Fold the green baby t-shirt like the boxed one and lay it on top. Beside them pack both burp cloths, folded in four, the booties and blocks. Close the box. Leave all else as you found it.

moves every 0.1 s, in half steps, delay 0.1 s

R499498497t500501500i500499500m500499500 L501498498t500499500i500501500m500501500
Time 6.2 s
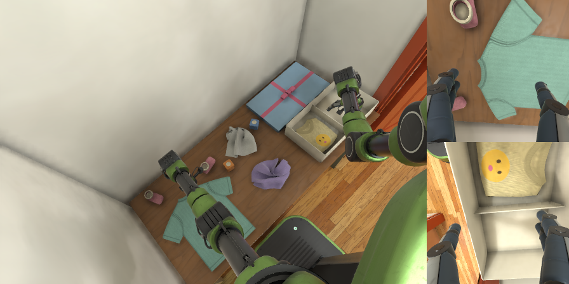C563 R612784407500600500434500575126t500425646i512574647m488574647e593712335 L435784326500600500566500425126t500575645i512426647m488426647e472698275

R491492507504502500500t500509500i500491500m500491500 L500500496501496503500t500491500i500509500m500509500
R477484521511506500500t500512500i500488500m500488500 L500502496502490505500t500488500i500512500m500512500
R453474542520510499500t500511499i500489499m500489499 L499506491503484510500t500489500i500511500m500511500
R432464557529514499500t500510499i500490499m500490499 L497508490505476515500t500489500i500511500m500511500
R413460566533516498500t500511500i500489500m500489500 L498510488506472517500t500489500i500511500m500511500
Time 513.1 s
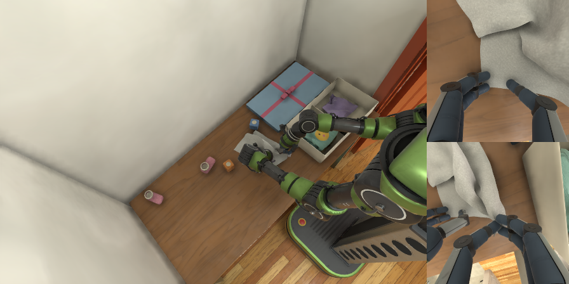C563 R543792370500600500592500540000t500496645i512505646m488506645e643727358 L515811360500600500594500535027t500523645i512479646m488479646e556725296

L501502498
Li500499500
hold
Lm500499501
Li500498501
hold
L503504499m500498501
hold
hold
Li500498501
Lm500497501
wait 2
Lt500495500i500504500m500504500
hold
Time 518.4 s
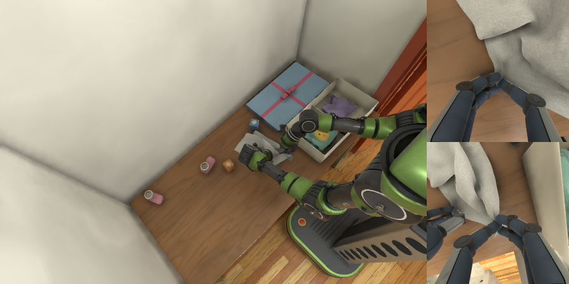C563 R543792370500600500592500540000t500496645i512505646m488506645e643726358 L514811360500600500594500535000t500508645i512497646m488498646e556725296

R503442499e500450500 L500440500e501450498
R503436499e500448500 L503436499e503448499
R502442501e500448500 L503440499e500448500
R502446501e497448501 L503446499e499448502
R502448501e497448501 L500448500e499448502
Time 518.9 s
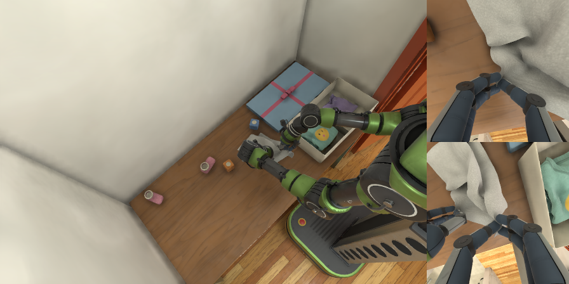C563 R543780370500600500592500540000t500496645i512505646m488506645e643717358 L515800359500600500594500535000t500508645i512497646m488498646e556716296

R503448499e500448500 L500448500e499448502
R503452499e500448500 L500454500e497448503
R503466499e497452501 L503466499e496450505
L503482499
hold
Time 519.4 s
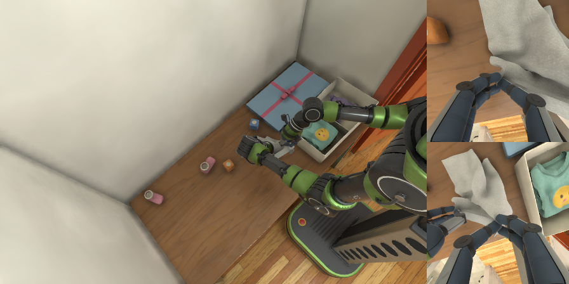C563 R543770370500600500592500540000t500496645i512505646m488506645e643706358 L514790360500600500594500535000t500508645i512497646m488498646e556705296

hold
hold
hold
hold
hold
R501492496502498501500 L498484495501496503500
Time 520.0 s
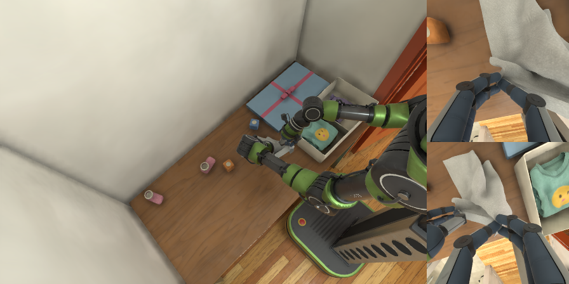C563 R543770371500600500592500540000t500496645i512505646m488506645e643704358 L514789360500600500594500535000t500508645i512497646m488498646e556703296

R501486496503494503500 L494468489503492503500
R500476496505490504500 L488450481505488504500
R500470494507486505500 L487436473507484505500
R499466491507486505500 L486428469509482505500
R501464492507484505500 L487424467509480505500
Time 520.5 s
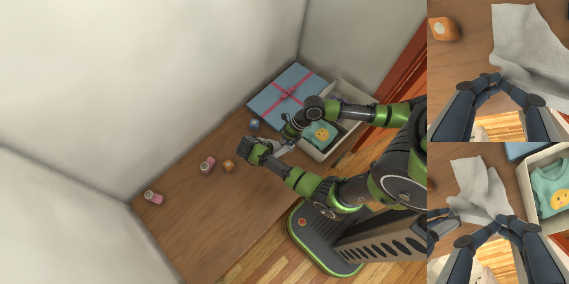C563 R542766370498600502590501545000t500496645i512505646m488506645e643704357 L512782357498600502591501541000t500508645i512497646m488498646e559704292

R501462492508484507500 L489426466509478505500
R502462490508484507500 L494426466507478505500
R503460486509484505500 L499428463507480505500
R505460482509486505500 L505428459508484507500
R510460480509486505500 L509432454509486505500
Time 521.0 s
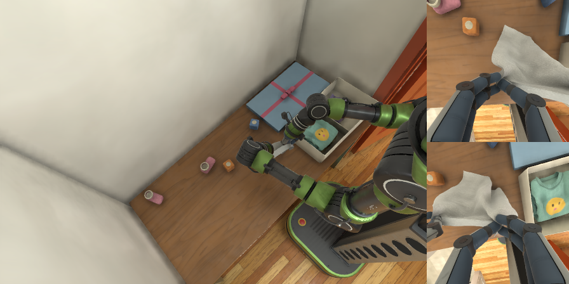C563 R542759368493599508584502555000t500496645i512505646m488506646e646705357 L510766350494599508584501554000t500508645i512497646m488499646e568705284

R514462475507488505500 L517436451509488505500
R520464471507488503500 L523440447507488505500
R520464469507490503500 L527444446507488505500
R522468470507490503500 L529450447505490504500
R522470470505490504500 L529458451505490504500
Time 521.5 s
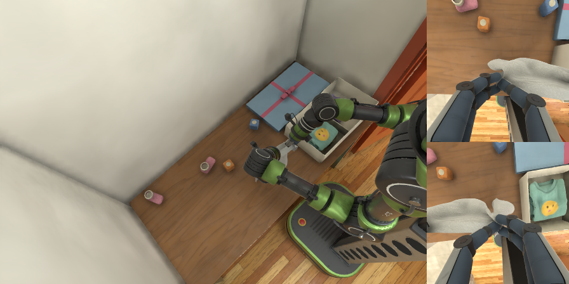C563 R544751363489599513578501562000t500496645i512505646m488506646e649705356 L513753340489598513578501562000t500508645i512497646m488499646e580704277

R518476475505492504500 L524466460
R515482482 L520476469503494503500
R511490489 L512486481
hold
hold
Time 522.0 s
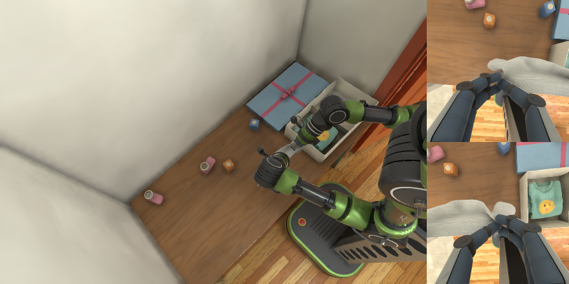C563 R547746358486598515575500566000t500496645i512504646m488506646e654705355 L518746332486598516575500566000t500508645i512497646m488499646e589702273

hold
hold
hold
hold
hold
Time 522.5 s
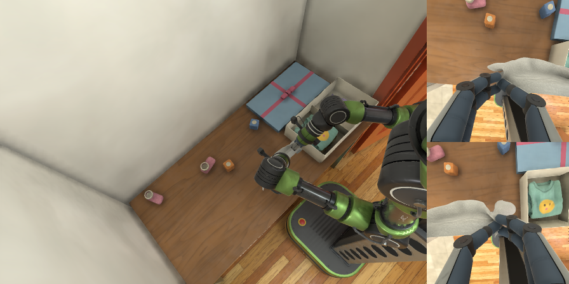C563 R547746358486598515575500566000t500496645i512504646m488506646e654705355 L518746331486598516575500567000t500508645i512497646m488499646e590702273

hold
hold
hold
hold
hold
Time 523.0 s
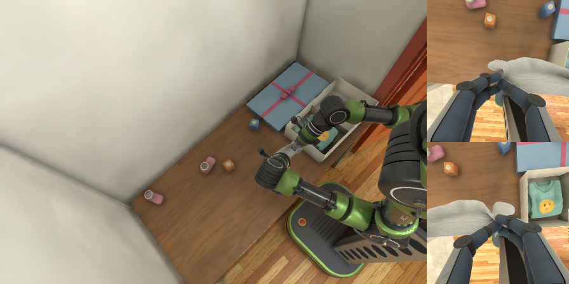C563 R548746358486598515575500566000t500496645i512504646m488506646e654705355 L518746331486598516575500567000t500508645i512497646m488499646e590702273

hold
hold
hold
hold
hold
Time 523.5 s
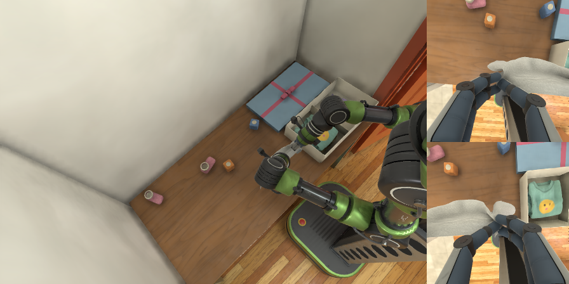C563 R548746358486598515575500566000t500496645i512504646m488506646e654705355 L518746331486598516575500567000t500508645i512497646m488499646e590702273

hold
hold
hold
hold
hold
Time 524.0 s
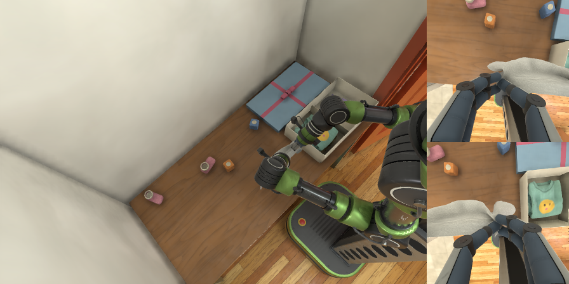C563 R548746358486598515575500566000t500496645i512504646m488506646e654705355 L518746331486598516575500567000t500508645i512497646m488499646e590702273

hold
hold
hold
hold
hold
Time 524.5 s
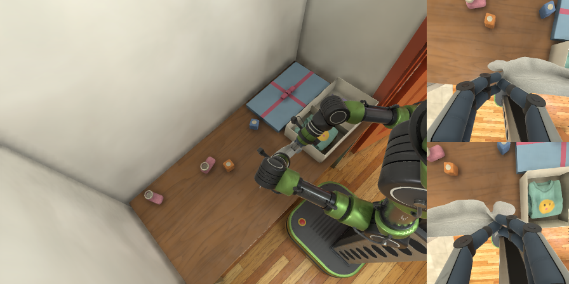C563 R548746358486598515575500566000t500496645i512504646m488506646e654705355 L518746331486598516575500567000t500508645i512497646m488499646e590702273

R506508496 L505508493
R511516489 L511516489498500499500
R515530482499498497500 L515530482
R517540477 L519540479497500497500
R515548478495500496500 L517548479495500496500
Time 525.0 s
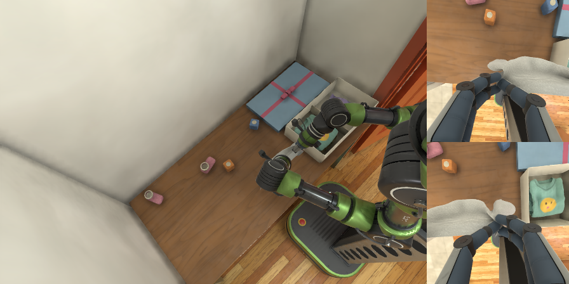C563 R549750355487598515574500567000t500496645i512504646m488506646e655705355 L520750329487598515575500567000t500508645i512497646m488499646e592701272

R513552482494500493500 L513552482493500495500
R507554488492500493500 L507554488492500493500
R502554494490500492500 L500554494492500493500
R491548507 L488546508492500493500
R481540523495500496500 L480538520
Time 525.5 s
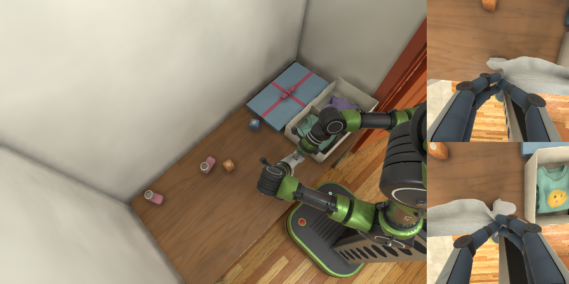C563 R550760353491599510574500567000t500496645i512504646m488506645e655705355 L521760327491599510575500567000t500508645i512497646m488499646e592701273

R473530532497500497500 L473528532
R468524539497500497500 L469524537496500499500
R468522539497500497500 L466522538496500499500
R468520539497500497500 L466520538497500497500
R469518537 L467518535497500497500
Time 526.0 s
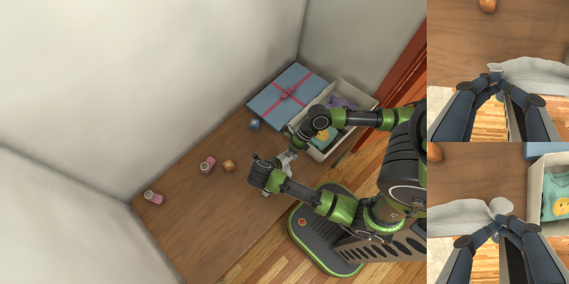C563 R544767360494600507574500567000t500496645i512505646m488506645e647705356 L515767334493600507575500567000t500508645i512497646m488499646e582704276

R472514534 L470514534
R477510527498500499500 L477508527498500499500
R484504520 L484504520
R493502512 L491502512
R498500506
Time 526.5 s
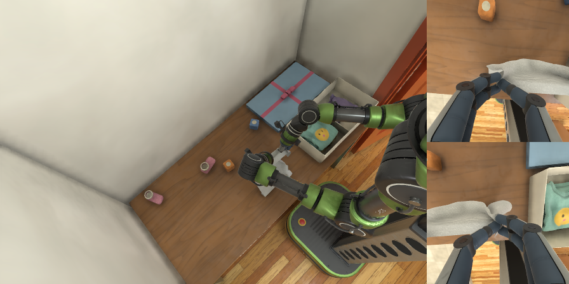C563 R538769366495600505575500567000t500496645i512505646m488506645e639704358 L509769340495600506575500567000t500508645i512497646m488499646e573705281

hold
hold
hold
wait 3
R495504509499500497500 L493504508498500499500
R487510518 L485510518
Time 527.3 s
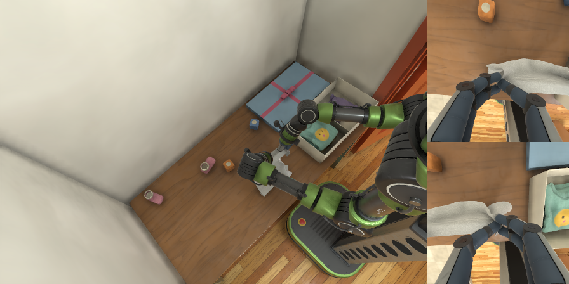C563 R538770366495600505575500567000t500496645i512505646m488506645e638704358 L509770341495600506575500567000t500508645i512497646m488499646e572705281

R473520532 L473518532497500497500
R465526542497500497500 L463526540
R460530549 L457530546497500497500
R458532548497500497500 L458532548
R460534549497500497500 L458532548496500499500
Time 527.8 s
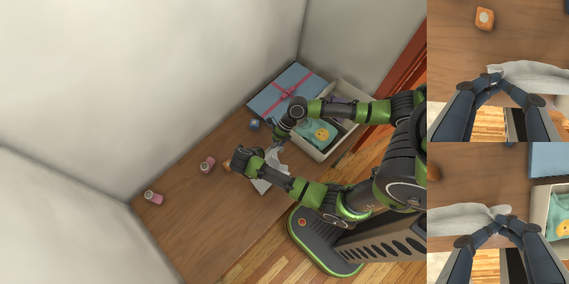C563 R531775374497600503575500567000t500496645i512505646m488506645e629702361 L502775348497600503575500567000t500508645i512497646m488499646e563705287

R461534547496500499500 L461532545496500499500
R464532544496500499500 L463532541497500497500
R468530539 L468530539497500497500
R473524532499500497500 L473524531
R481516523 L481516523498500499500
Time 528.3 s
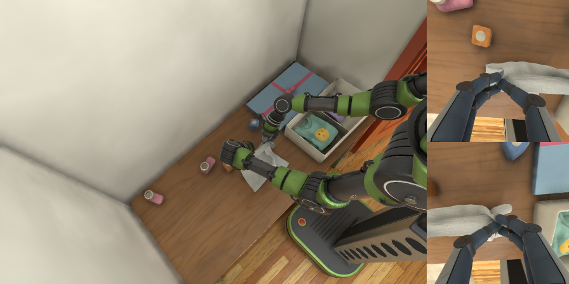C563 R523782384499600501575500567000t500496645i512505646m488506645e614696368 L493782358500600501575500567000t500508645i512497646m488499646e550702297

R491508514 L489508511
R498502506500500500500
L502498501
hold
R504498500
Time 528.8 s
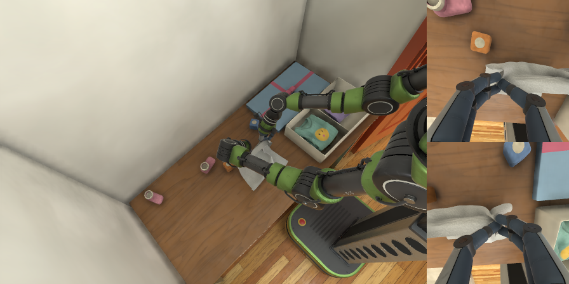C563 R520784386500600500575500567000t500496645i512505646m488506645e608692371 L491784360500600500575500567000t500508645i512497646m488499646e545700300

hold
hold
R502502501 L501502498
R503514499e497514503 L503514499e497514503
R503530499e497532501 L503532499e497532503
